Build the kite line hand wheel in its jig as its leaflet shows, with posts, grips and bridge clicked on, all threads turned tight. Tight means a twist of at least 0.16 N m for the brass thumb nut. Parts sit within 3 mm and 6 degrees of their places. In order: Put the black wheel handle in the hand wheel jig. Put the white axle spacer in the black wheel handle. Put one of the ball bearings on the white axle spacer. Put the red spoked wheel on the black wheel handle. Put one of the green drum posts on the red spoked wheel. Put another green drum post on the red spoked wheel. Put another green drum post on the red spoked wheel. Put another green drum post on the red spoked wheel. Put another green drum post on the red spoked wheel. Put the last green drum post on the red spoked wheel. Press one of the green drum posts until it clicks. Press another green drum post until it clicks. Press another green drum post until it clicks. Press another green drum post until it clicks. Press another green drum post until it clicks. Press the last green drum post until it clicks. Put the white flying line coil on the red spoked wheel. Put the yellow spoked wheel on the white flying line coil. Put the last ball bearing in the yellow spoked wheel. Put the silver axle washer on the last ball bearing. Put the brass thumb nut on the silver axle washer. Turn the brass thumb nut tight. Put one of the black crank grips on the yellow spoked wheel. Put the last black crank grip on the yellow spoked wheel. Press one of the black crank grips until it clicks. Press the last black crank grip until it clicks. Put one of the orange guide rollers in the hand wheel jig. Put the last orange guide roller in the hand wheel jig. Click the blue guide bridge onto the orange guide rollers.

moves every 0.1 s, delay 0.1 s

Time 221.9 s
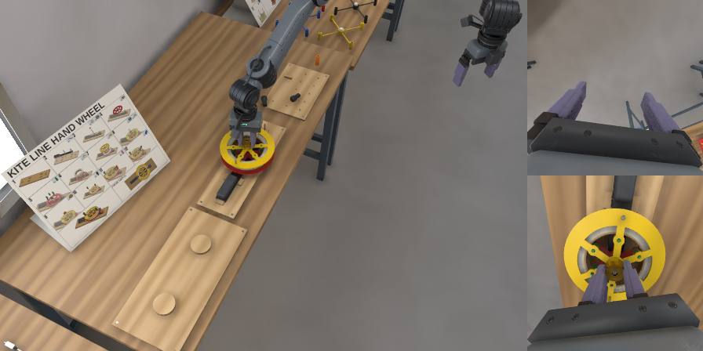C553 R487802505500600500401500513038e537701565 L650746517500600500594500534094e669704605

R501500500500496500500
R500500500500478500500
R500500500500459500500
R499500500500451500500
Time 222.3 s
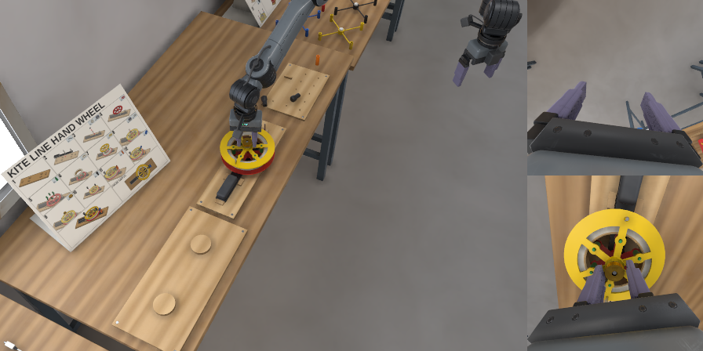C553 R487802504500600500401500490038e534701566 L650746517500600500594500534094e669704605

R500500500500453500500
R500500500500471500500
R500500500499490500500
R500500500
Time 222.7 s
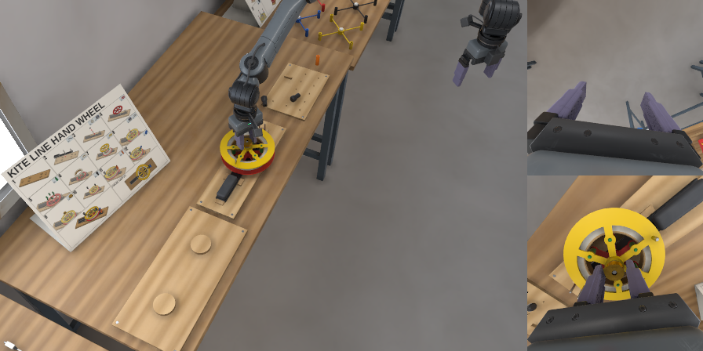C553 R487802505499600500421499439038e531700568 L650746517500600500594500534094e669704605

hold
R500500500500500500462
hold
hold
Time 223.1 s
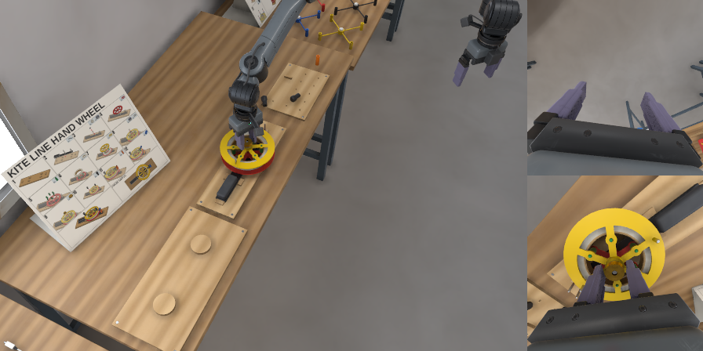C553 R487802505499600499421499439034e531700568 L650746517500600500594500534094e669704605

hold
hold
hold
R500500500500504500500
R500500500500519500500
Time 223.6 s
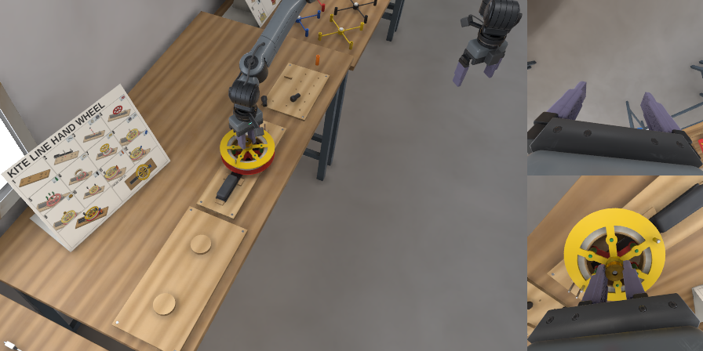C553 R487802505499600499421499439029e531700568 L650746517500600500594500534094e669704605

R500500500500536500500e508502496
R500500499500544500500
R500500499500544500500
R499500500500545500500
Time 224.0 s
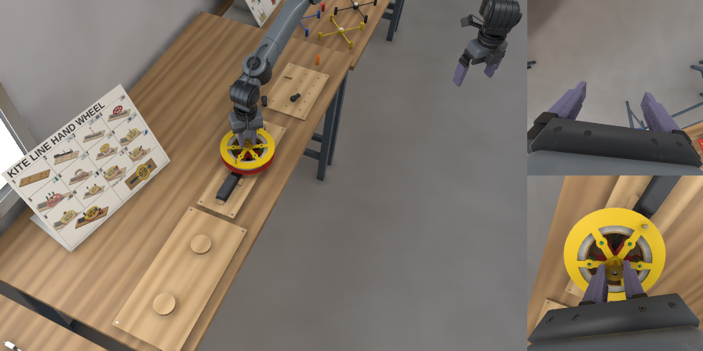C553 R487802505500600500401500488029e536701566 L650746517500600500594500534094e669704605

R499500500500542501500
R500500500501526501500
hold
R499500500500501500500
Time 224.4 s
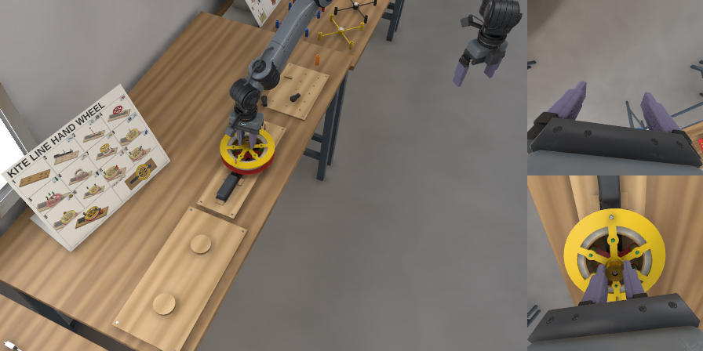C553 R487802505499600500407499536028e538700562 L650746517500600500594500534094e669704605

hold
hold
R499500500500499500511
hold
hold
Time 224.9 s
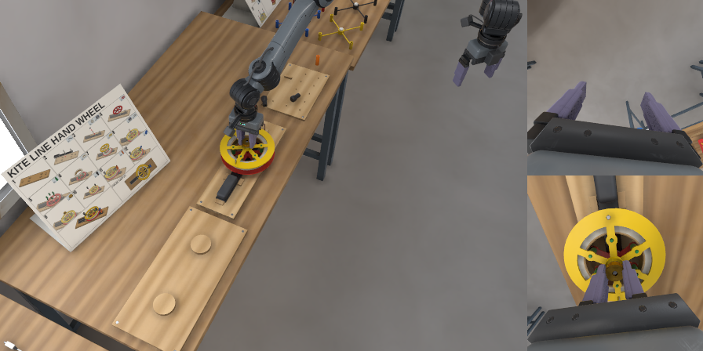C553 R487802505500600500407500537027e538700562 L650746517500600500594500534094e669704605

hold
R501500500500501500462
R501500500500511500500
R501500500500519500500
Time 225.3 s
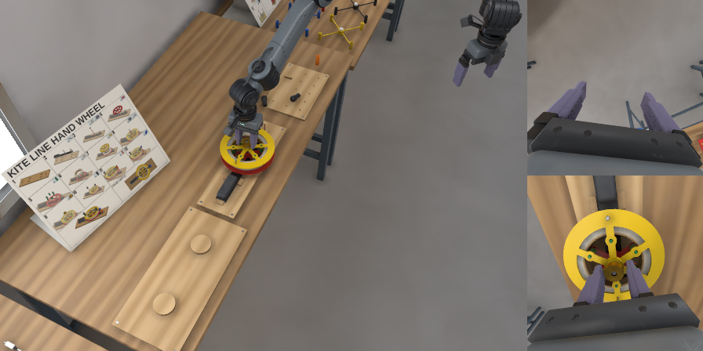C553 R487802505500600500408500539038e539700562 L650746517500600500594500534094e669704605

R501500500500514500500e504497491
hold
hold
hold
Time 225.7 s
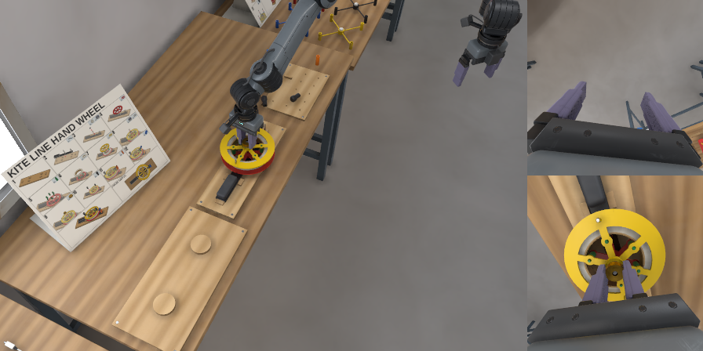C553 R487802504500600500415500553028e540699559 L650746517500600500594500534094e669704605

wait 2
R499483501
R499467503501496500500
R501470510502482500500
R504483517503467499510
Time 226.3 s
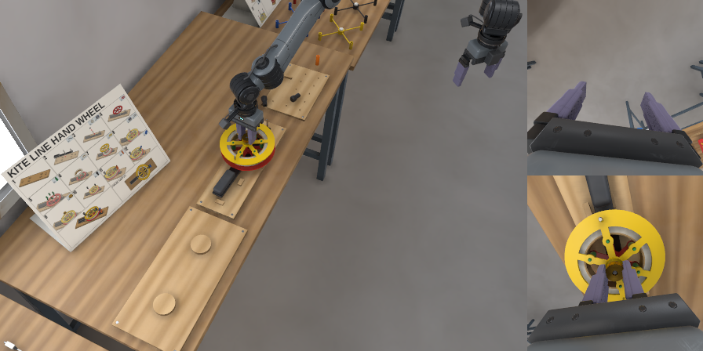C553 R487794506500600501412499548027e545703566 L650746517500600500594500534094e669704605

R505496523504460499507
R504503524504458499500
R504505524504458500500
R505505524504458501500
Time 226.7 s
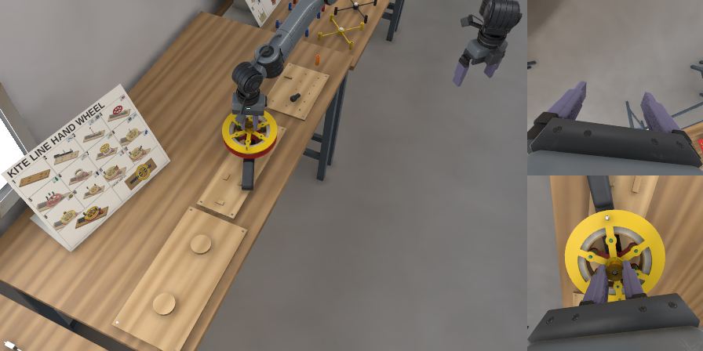C553 R489793516499600507401500489032e545708579 L650746517500600500594500534094e669704605

R506508525504457502500e496506536
R505508525504457502500e494504537
R505507525503458502500e494502537
R505507524503458503500
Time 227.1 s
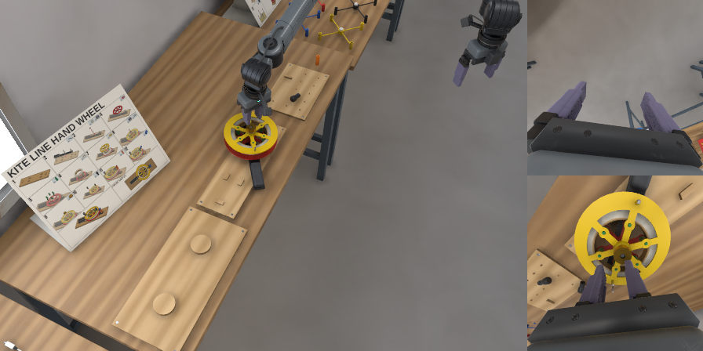C553 R492795527490599509429499430034e543709595 L650746517500600500594500534094e669704605

R505508525502458504500
R505507525501458504500
R505507525501458504500
R504507524501458504500
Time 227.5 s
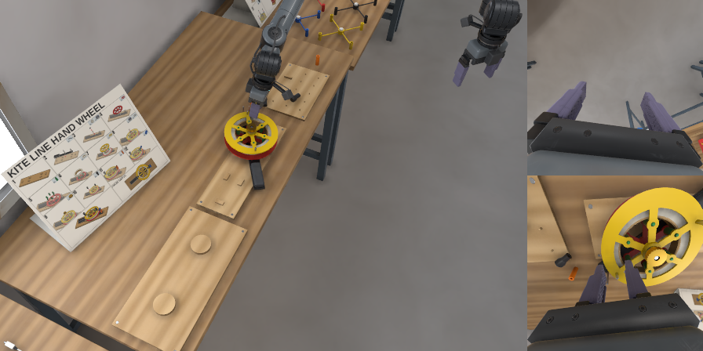C553 R494798538479598502486499401034e536706614 L650746517500600500594500534094e669704605

R504507523500458504500e470479538
R505507524499457503500e466474535
R505507525498457503500e467471531
R505507524497458503500e468470525
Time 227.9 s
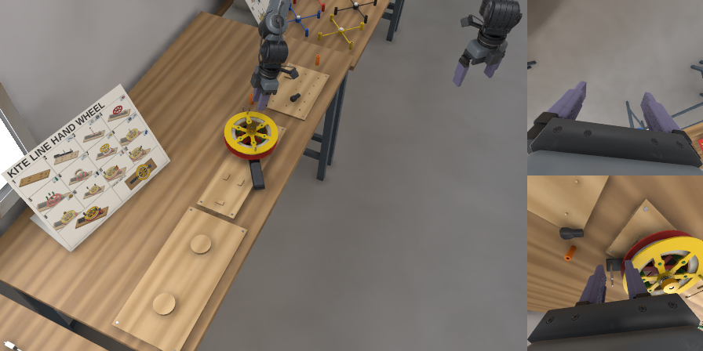C553 R496802549477596487550500413034e522695629 L650746517500600500594500534094e669704605

R505507524496458503500
R505506524496457502500
R505506524496457501500
R504506523496459501500
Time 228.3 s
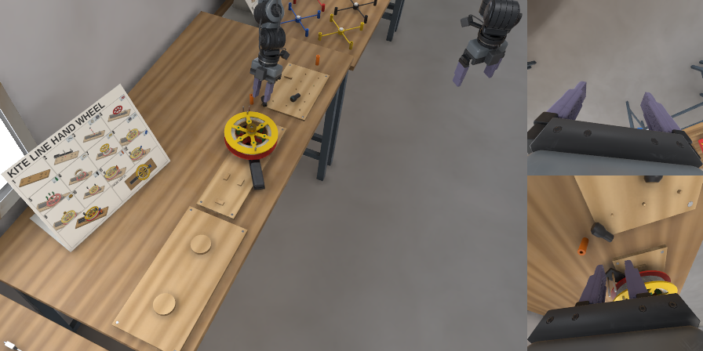C553 R499805559488594470592500462034e510683635 L650746517500600500594500534094e669704605

R504506521496464501500
R503505516496471500500
R502504509498483500500
hold
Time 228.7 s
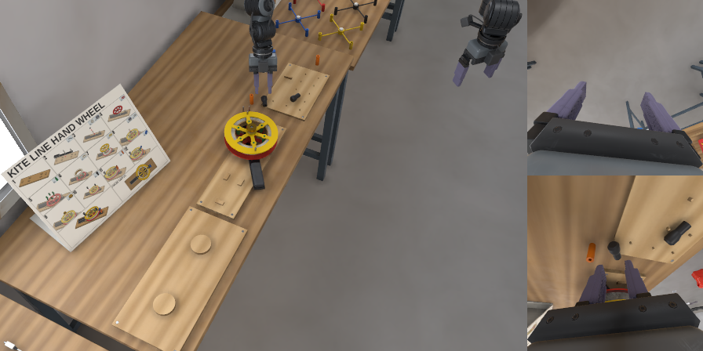C553 R500807568504592462599500511034e503678633 L650746517500600500594500534094e669704605

R501502500
hold
hold
hold
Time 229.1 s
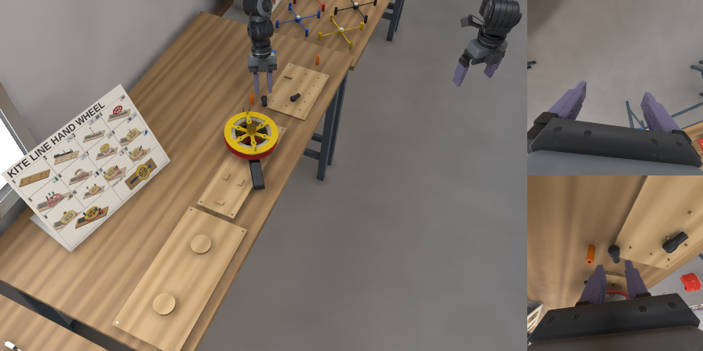C553 R500808568504592462599500512034e503678633 L650746517500600500594500534094e669704605

R501513500
R502525500501500499500
R503525499
R500517500
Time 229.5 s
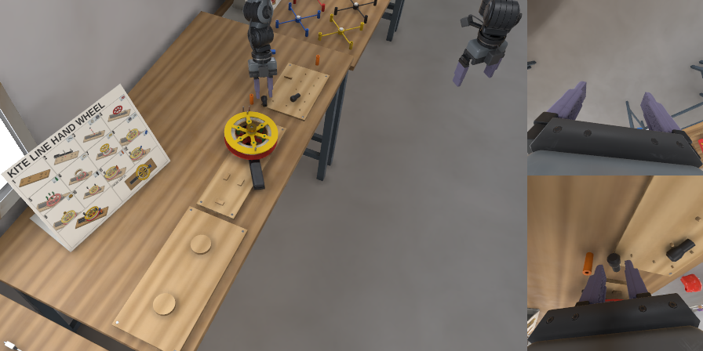C553 R501816568505593463599499512034e507684628 L650746517500600500594500534094e669704605

R499509501
hold
hold
R500499500500500500466
hold
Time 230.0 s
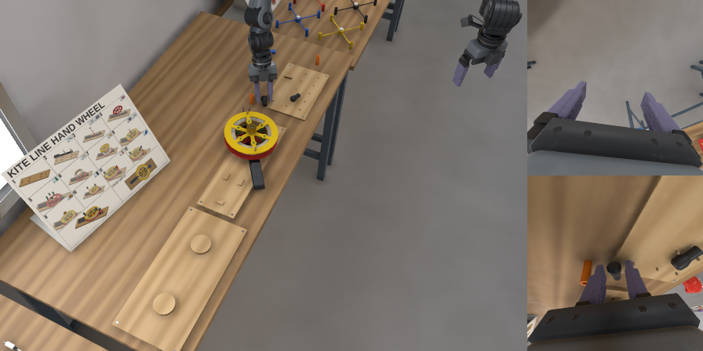C553 R501818568505593463599499512034e508686627 L650746517500600500594500534094e669704605

hold
hold
hold
hold
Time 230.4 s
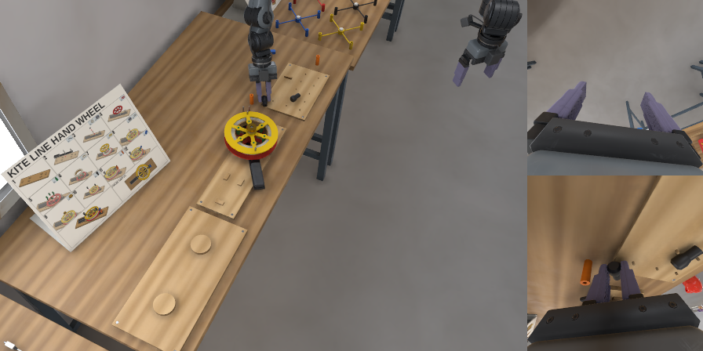C553 R501818568505593463599499512021e508686627 L650746517500600500594500534094e669704605

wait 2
R499483498501499501500
R498467494503496501500
R494468483509488502500
R493477470514479503500
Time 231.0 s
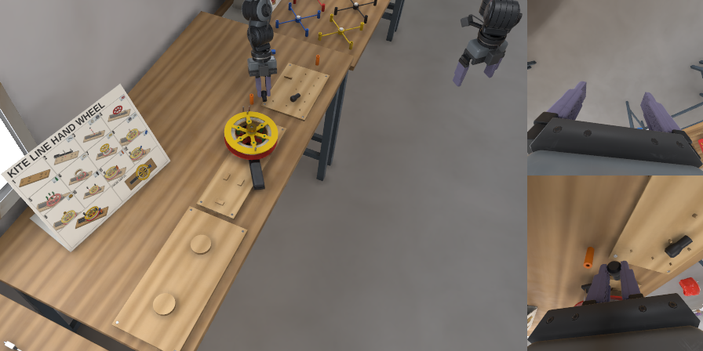C553 R500808565506595470598500521021e500678627 L650746518500600500594500534094e669704605

R492484462516475505500
R490487463517474507500
R489488464517474509500
R488488463516474511500
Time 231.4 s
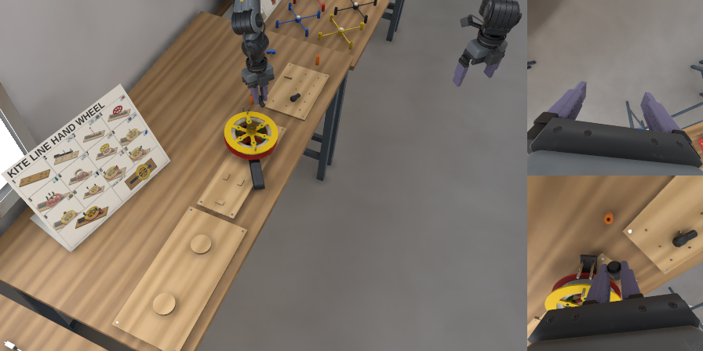C553 R496801549503600495583500556021e491675601 L650746517500600500594500534094e669704605

R489488464515474513500
R489487464514474514500
R488487462512474515500
R489487462510473516500
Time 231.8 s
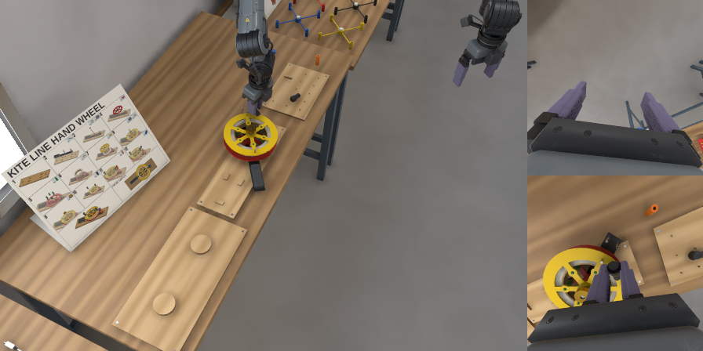C553 R491796533481597512555500584021e495677579 L650746517500600500594500534094e669704605

R490488463508473517500
R490488463507474518500
R489488463505474519500
R490488463503474519500
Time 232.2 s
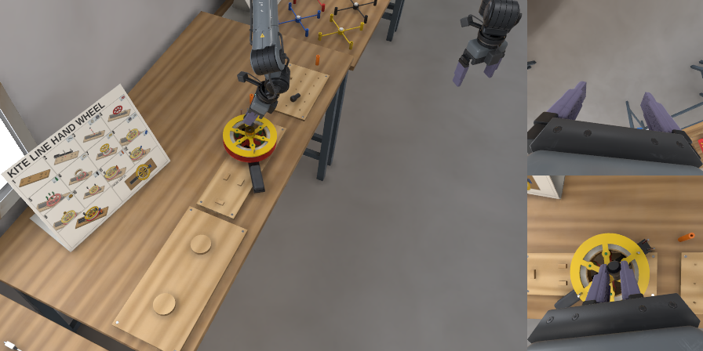C553 R487791517452587508517500599021e502679566 L650746517500600500594500534094e669704605

R490488464501474519500
R490488464498474519500
R490488463496474518500
R490489464495473518500
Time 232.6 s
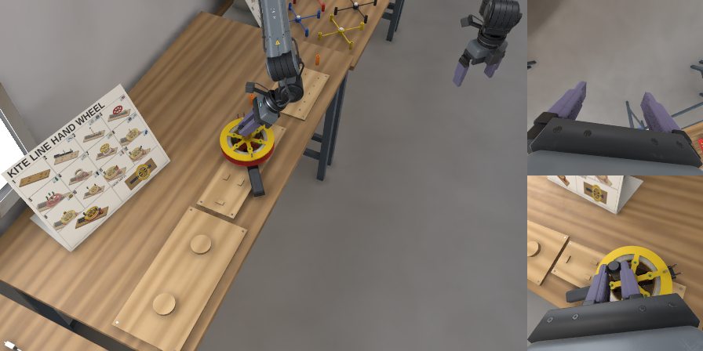C553 R482786501430570484478500598021e504677560 L650746517500600500594500534094e669704605

R490493464494473518500
R490500467493475516500
R494516478494483510500
R498529489496492504500
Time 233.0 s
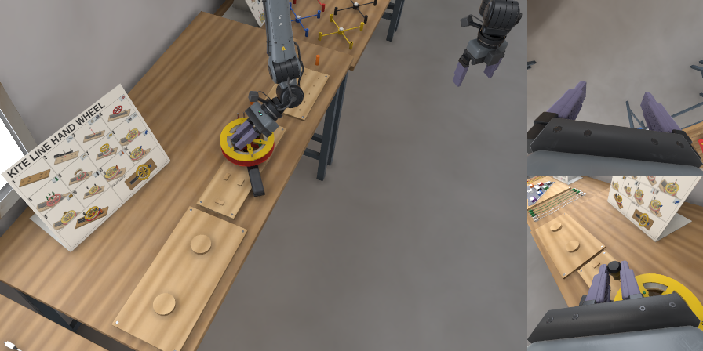C553 R478787488427551455447499585021e509679555 L650746517500600500594500534094e669704605

R502524496
R501510499
hold
hold
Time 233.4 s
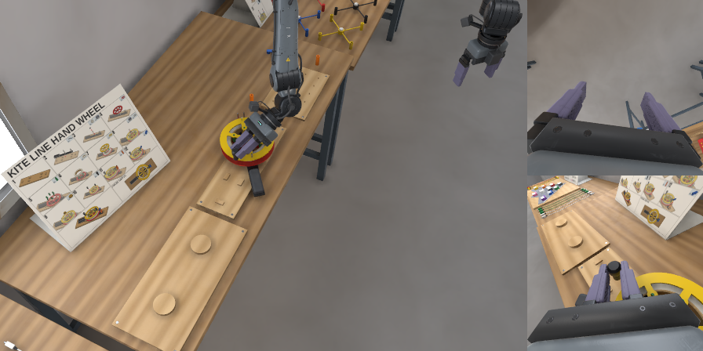C553 R478793487428550453445500584021e516685555 L650746517500600500594500534094e669704605

hold
hold
R498501507503492496500
R496502516507483492500
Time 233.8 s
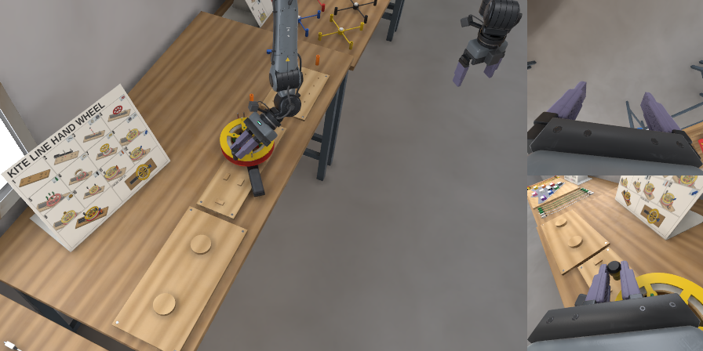C553 R479793488431553450441500581021e513683555 L651746517500600500594500534094e669704605

R491501525510476489500
R493502529513473488500
R493502532515471489500
R493502531516470490500
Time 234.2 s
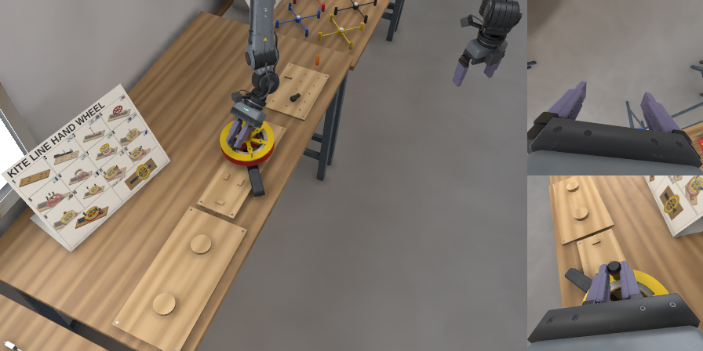C553 R475794500462572441415499553021e498669559 L650746517500600500594500534094e669704605

R492502531517471491500
R493502531518471493500
R493502530519470496500
R493502530519470498500
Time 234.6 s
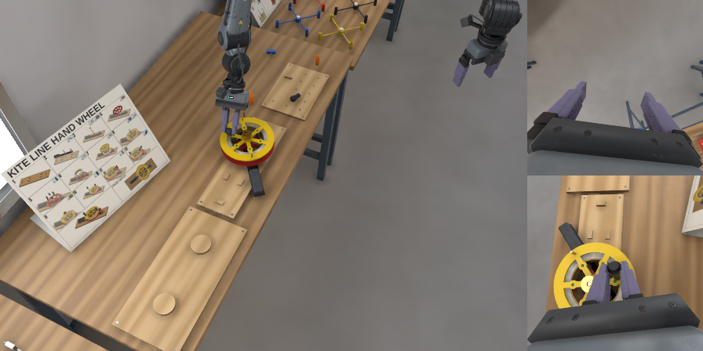C553 R472795513494588454401499511021e492661561 L650746517500600500594500534094e669704605

R492501530519471500500
R493501531519471502500
R493502530518472504500
R492502530517472506500
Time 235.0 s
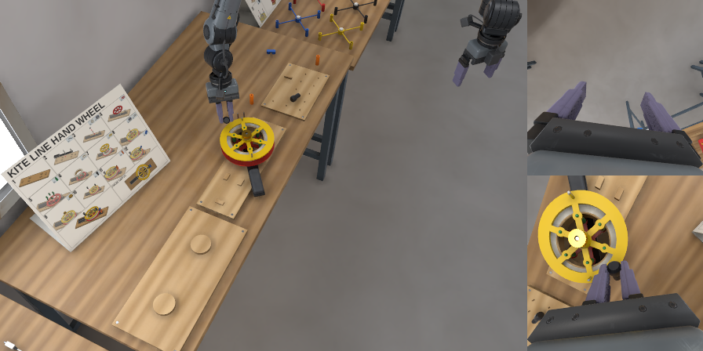C553 R469796527506598481405499468021e492658559 L650746517500600500594500534094e669704605

R493502530517471508500
R493502530516471510500
R493503530515471512500e503498494
R494503530514471514500e502500497
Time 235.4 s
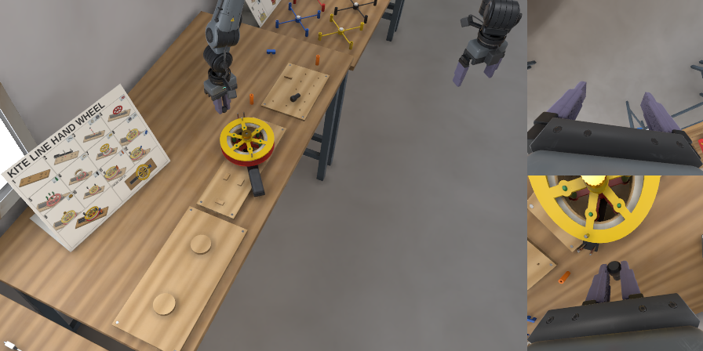C553 R466797540494600505429499430021e494657555 L650746517500600500594500534094e669704605

R493503531512472515500e502501498
R494506529510472515500e505505498
R495520525507477514500e514524498
R496536518504483511500
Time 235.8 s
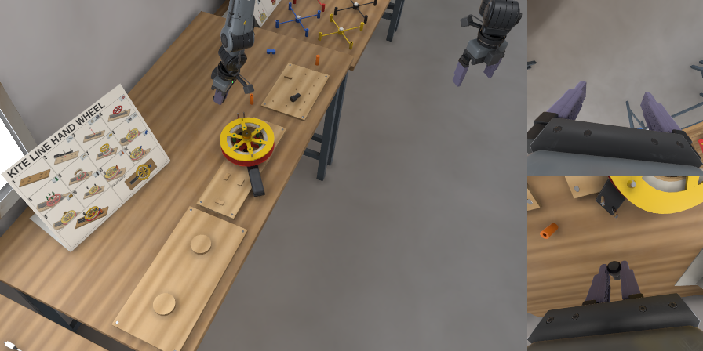C553 R463801552469594512462500407021e497661554 L650746517500600500594500534094e669704605

R499542509502491506500
R500539502500497502500
R500524499
R501510500
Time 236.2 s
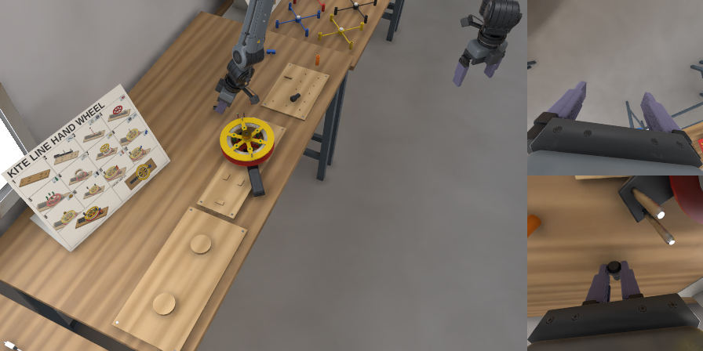C553 R463817555463592511470500404021e508680558 L650746517500600500594500534094e669704605

R499502499
hold
hold
R499504501
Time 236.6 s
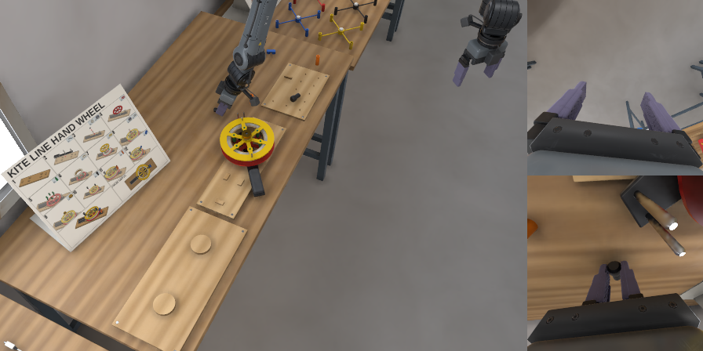C553 R462817555463592511470499405021e509681558 L650746517500600500594500534094e669704605

R499508501
R501508501
R501505500
hold
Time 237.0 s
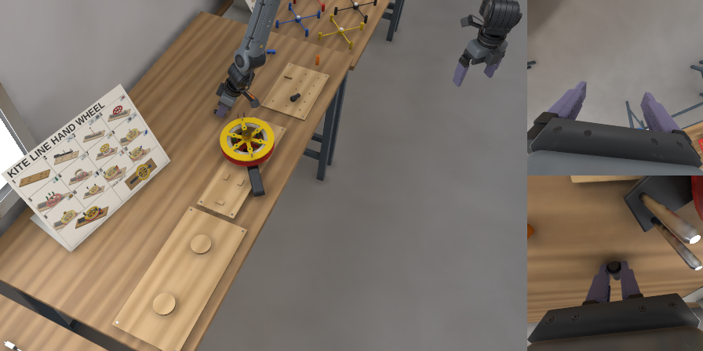C553 R462820555463592511470499405021e512685560 L650746517500600500594500534094e669704605

R500501500
hold
hold
R500501500500500500510
R500501500500500500509
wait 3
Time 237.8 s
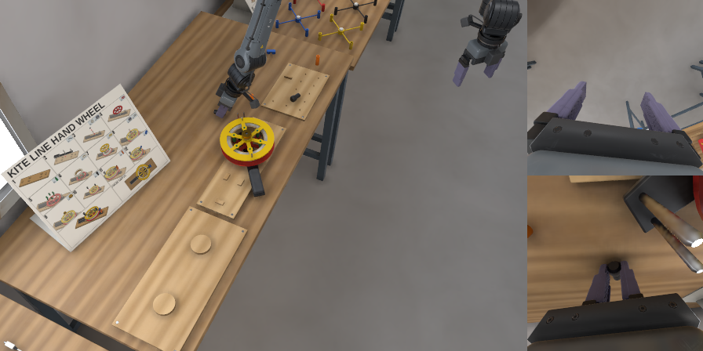C553 R462820555463592511470500405025e512685560 L650746517500600500594500534094e669704605

hold
R499490500
R499472500e470463487
R499455497500503500500e460446486
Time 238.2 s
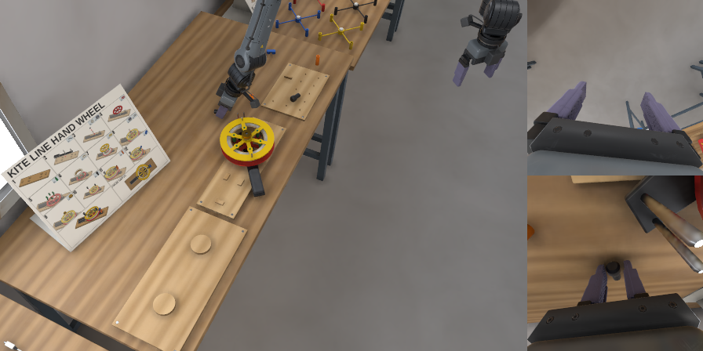C553 R462817556463592511470500405030e506678558 L650746517500600500594500534094e669704605

R502446494500508499500
R507454489499518497514
R511473482497531496500
R514489477496540495500
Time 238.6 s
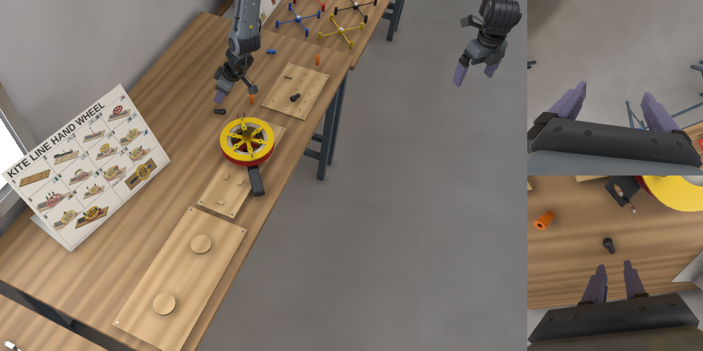C553 R464797552468593516452499413030e494658555 L650746517500600500594500534094e669704605

R515495476496543495500
R514496476495543496500
R514496475495543498500
R514497476494543499500
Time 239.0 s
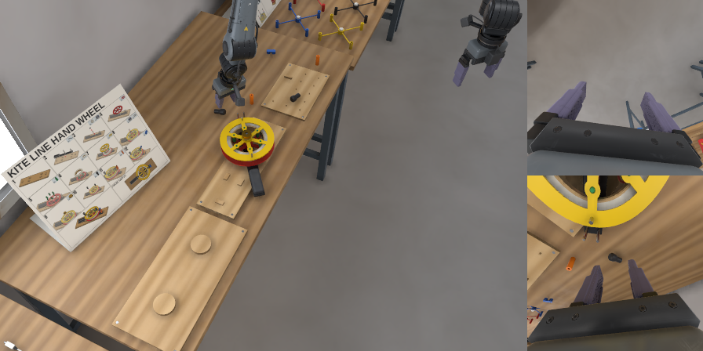C553 R470795541487596524408498460044e496660554 L650746517500600500594500534094e669704605

R514497476494543499500
R513497476494543500500
R514497475494543502500
R514497475494542503500
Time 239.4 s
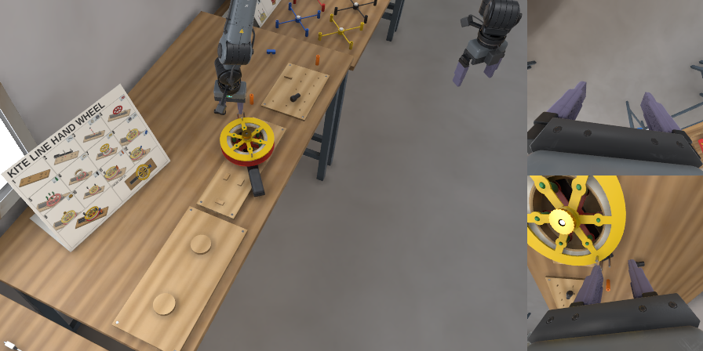C553 R476793530502598518403498525044e496661555 L650746517500600500594500534094e669704605

R513496475495542504500
R513496476496543504500
R515497476496543505500
R513498478497540505500
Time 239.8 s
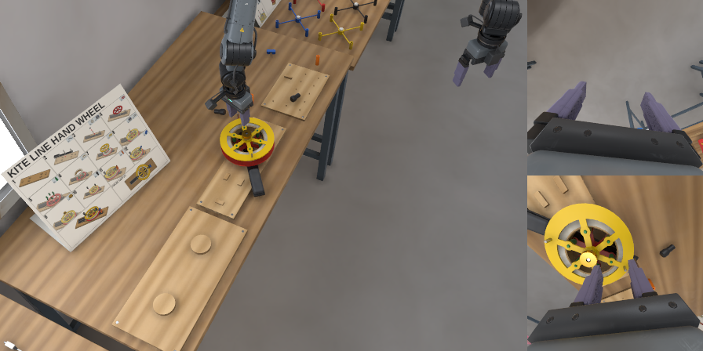C553 R482792519504600508439496579044e496661556 L650746517500600500594500534094e669704605

R512498480498534504500
R507499486499524503500
R503501494500511502500
hold
